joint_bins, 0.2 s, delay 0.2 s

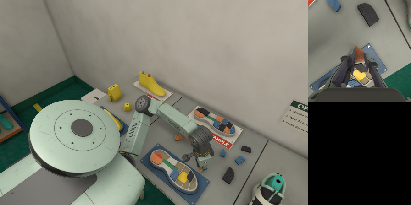R joints -28 114 58 121 62 97 114, 504 -248 93, 14 -13 -98, -59 -81 2, 25. Torso joints 477. Base. Camera 56 -383 916, 52 50 -69, 67 -74 -3

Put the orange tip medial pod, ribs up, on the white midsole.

138 126 130 134 113 132 51 32 127 128 128 128
